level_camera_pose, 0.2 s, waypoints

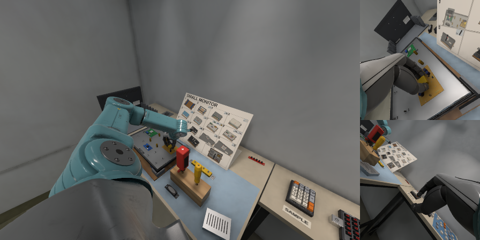R 330 474 -61, 14 82 55, 21 -57 79, 13, tips 15 27 125, 16 67 126, 6 44 74. L -59 550 579, 1 100 2, 70 1 -71, 21, tips 15 -28 124, 21 -63 126, 4 -64 126. Base. Head 60 32. Camera 598, 0 53 85, 100 0 0
R582619235514582555521443579013t500500500i500500500m500500500 L485637395501600502570501429021t500500500i500500500m500500500 B500500500 E500500

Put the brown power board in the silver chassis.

L485638395501600502570501429025t500502500i500498500m500497500
